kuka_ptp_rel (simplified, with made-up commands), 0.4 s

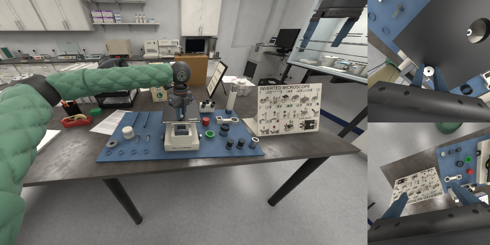R joints -14 128 27 93 127 -95 19, 678 -528 1377, 0 0 -100, 0 100 0, 110. L joints 97 31 -88 113 97 -93 -59, 666 -4 1070, 0 0 -100, 62 -78 0, 23. Torso joints 643. Base. Head -1 36. Camera 149 -6 1416, 80 -2 -60, -3 -100 0

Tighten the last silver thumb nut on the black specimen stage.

R: PTP_REL {A1 0.03, A2 0.05, A3 0.03, A4 -0.07, A5 0.04, A6 -0.08, A7 -0.02}
L: PTP_REL {A1 -1.42, A2 -0.07, A3 1.76, A4 0.04, A5 -0.86, A6 -1.43, A7 -47.38}
L: GRIP(0.2)
SET_torso({t1 -1.0})
